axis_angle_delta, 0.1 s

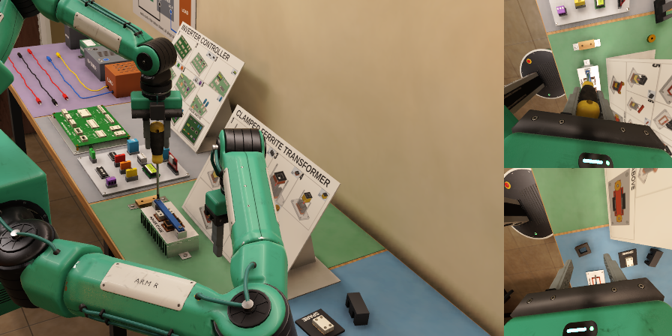R 437 -313 181, 0 1 -100, 99 -16 -1, 60. L 499 61 221, 0 0 -100, 88 -48 0, 31. Camera -213 -1099 922, 57 66 -49, 77 -63 6

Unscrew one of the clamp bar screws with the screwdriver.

right position: 0.0 0.0 0.0
left position: 0.0 0.0 -0.2; rotation: 0.00 0.01 1.00 31.0; gripper: 0.0
